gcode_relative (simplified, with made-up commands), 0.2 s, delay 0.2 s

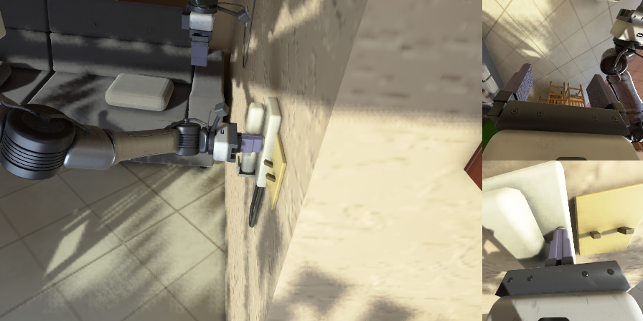R 774 -149 1283, 100 0 1, 0 -100 0, 0. L 620 21 1431, 0 0 -100, 0 -100 0, 94. Camera 654 -859 1773, 10 79 -61, 99 -3 12

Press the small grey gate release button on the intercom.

T1 G91 G1 X-39.2 Y-2.3 Z-1.9 A0.0 B-0.3 C0.0 S40.0
T2 G91 G1 X0.0 Y-0.2 Z0.0
